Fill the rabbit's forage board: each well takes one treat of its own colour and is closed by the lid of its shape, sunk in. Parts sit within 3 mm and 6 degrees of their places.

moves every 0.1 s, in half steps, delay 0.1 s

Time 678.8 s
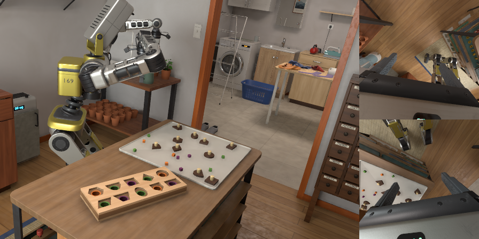C521 R464610661500600500484500599110e483569591 L470602773500600500516500401110e402563770

B500500542
B500500538
B500500534
B500500530
B500500525
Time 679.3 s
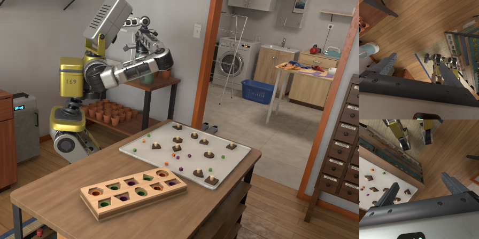C521 R462610671500600500469500595110e491569606 L451602782500600500531500405110e383563770

R501500498 L503500500 B500500521
B500500517
B500500512
B500500507
hold
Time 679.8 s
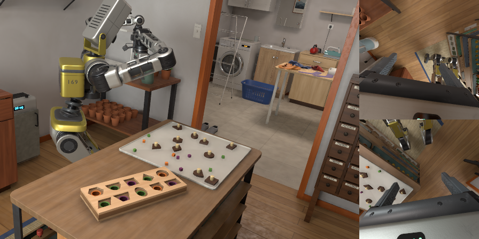C521 R460610675500600500463500593110e494569613 L442602786500600500537500407110e374562768

hold
hold
R507510488499512502460
R514520471499528502460
R526528447499550504460
R536532427500570507460
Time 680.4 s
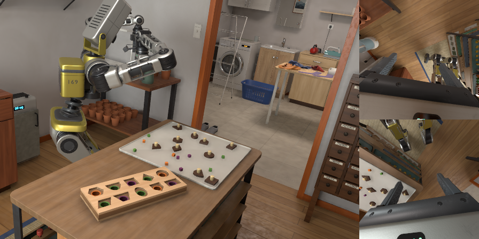C521 R461612672499600500472500596074e495570609 L442602786500600500537500407110e374562768

R541534413500582507461
R542534409500586507500e493522374
R543534410502588507500e480526369
R546534410502590507500e467534369
R546536410502590507500
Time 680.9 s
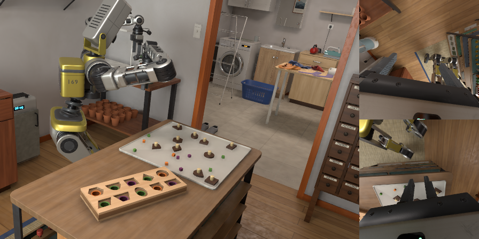C521 R472621650494600504545499589026e494577579 L442602786500600500537500407110e374562768

R548534411505588506500
R548534411506588505500
R548534411506590502500
R548536411504588501500
R549536409506588499500
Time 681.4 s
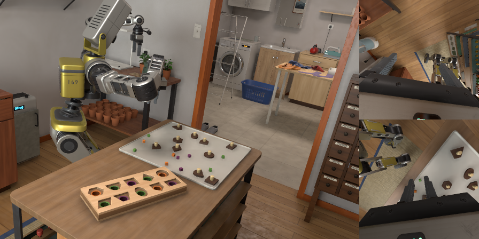C521 R484631625496599515597500525026e476590547 L442602786500600500537500407110e374562768

R550534408506588499500
R551534406507588498500
R553534407505590496500
R553534407506590495500e422532475
R553534407505588494500
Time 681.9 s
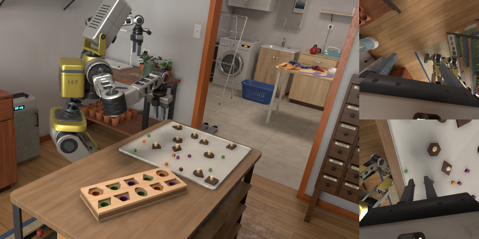C521 R497640600512598518584500445026e451602531 L442602786500600500537500407110e374562768

R552534405505588494500
R552534402503588492500
R550530401501588491500
R549522402499590492500e487506498
R549512402499590492500e500504500
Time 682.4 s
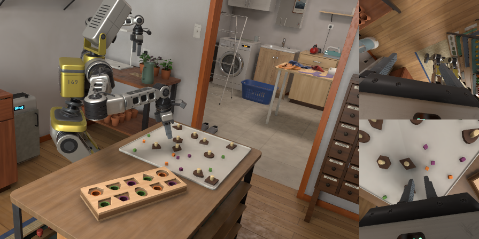C521 R510649573528596505516501401026e436606528 L442602786500600500537500407110e374562768

R549504402496588492500e518498503
R546500403496586492500e525492503
R540498411495578494500e531492505
R534496426496566495500e532492506
R524498450496548495500
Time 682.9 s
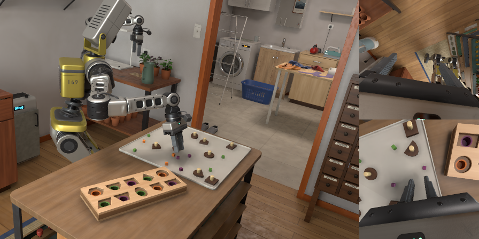C521 R521651547528594479439500420026e440605529 L442602786500600500537500407110e374562768

R514498471497530498500
R508500486
hold
R500500500500500500500
hold
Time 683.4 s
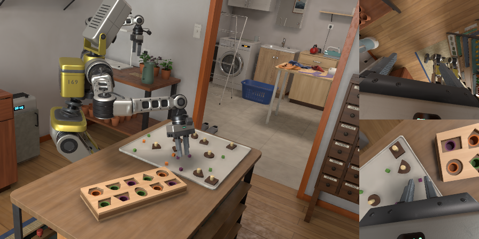C521 R524651539523593471421500438026e444604530 L442602786500600500537500407110e374562768

hold
R500512503
R502526501
R502542501
R503550502
R503552502
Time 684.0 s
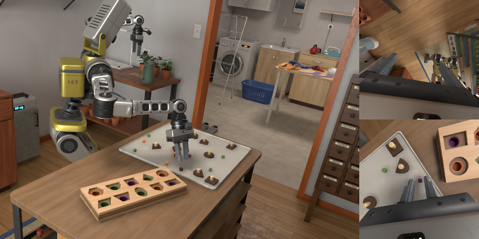C521 R524658539523593471421500438026e444604530 L442602786500600500537500407110e374562768

R502544501
R500530500
R500518500
R500508500
hold
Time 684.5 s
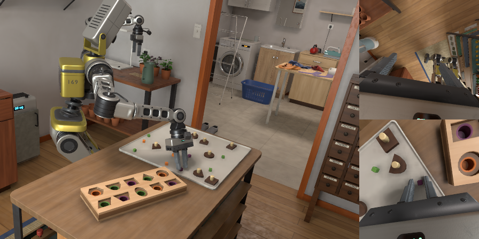C521 R525667539523593471421500438026e446603530 L442602786500600500537500407110e374562768

hold
R500500500500498500474
hold
hold
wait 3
R500484500
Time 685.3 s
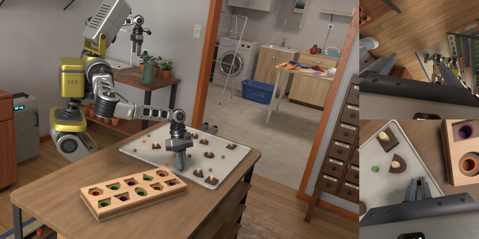C521 R525667539523593471422500437012e446603530 L442602786500600500537500407110e374562768

R500464500
R500446497
R499438492e491508499
R492444470500502500500
R487458443
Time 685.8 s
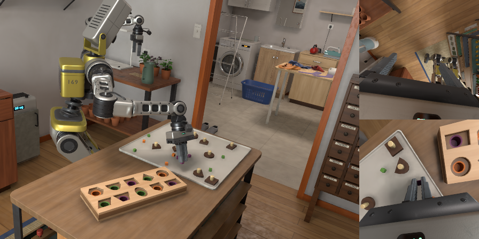C521 R525656538523593471422500437012e444604530 L442602786500600500537500407110e374562768

R480476411500502500500
R476492393500502500500
R476506393e464514496
R478514405498502499500
R483520428
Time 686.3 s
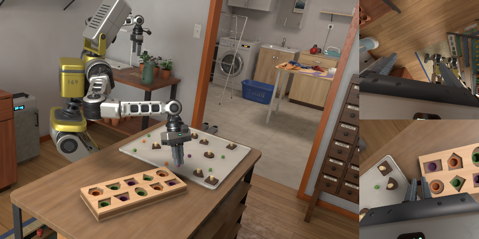C521 R519651516523593471421500439012e435606528 L442602786500600500537500407110e374562768

R488524452
R495520476499502502500
R499514492
hold
hold
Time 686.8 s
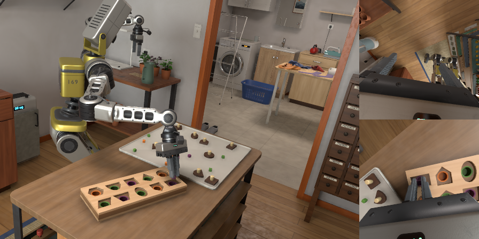C521 R516656504522593470420500440012e432607528 L442602786500600500537500407110e374562768

hold
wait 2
R500506500
R500512500
R500516500
R500518500
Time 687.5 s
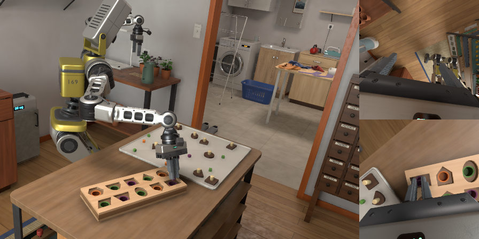C521 R516658504522593470420499440012e432607528 L442602786500600500537500407110e374562768

R500520500
R500520500
R500514500
R500508500
R500504500
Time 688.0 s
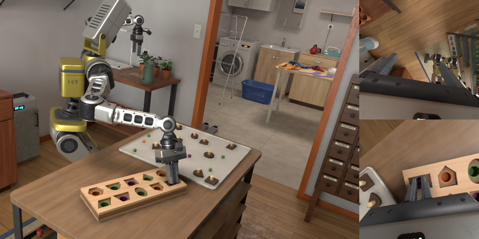C521 R516662504522593470420500440012e432607528 L442602786500600500537500407110e374562768

hold
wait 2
R500500500500500500515
R500500500500500500505
hold
hold
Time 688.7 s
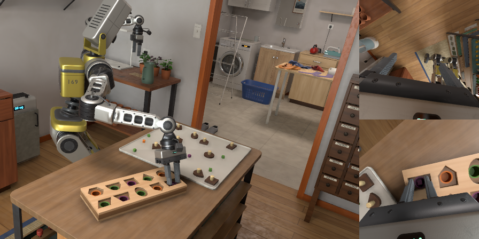C521 R516663504522593470420500440017e432607528 L442602786500600500537500407110e374562768

R500490500
R500474500e497506500
R500460503
R500452507501498498500
R494460528502490501500
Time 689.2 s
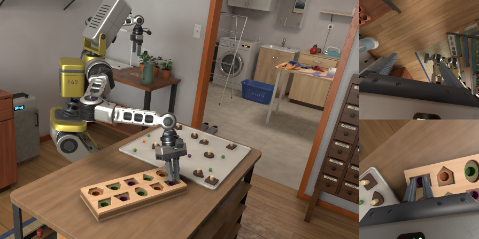C521 R516658504522593470420500440017e432607528 L442602786500600500537500407110e374562768

R489478559502480504500
R486492594505472506500e486506499
R482498620507464508500e486506499
R478504628507460508500e490506500
R476512624507462508500e497502500
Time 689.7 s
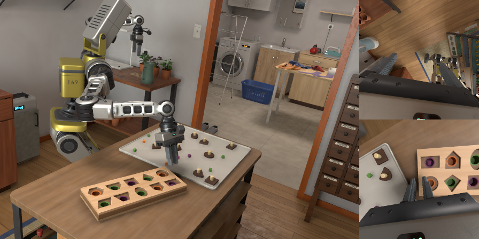C521 R514652524525594478434500425017e429608528 L442602786500600500537500407110e374563768

R482522603507468508500e509500501
R486532577504476508500
R493530547502484504500
R496522522
R498512506
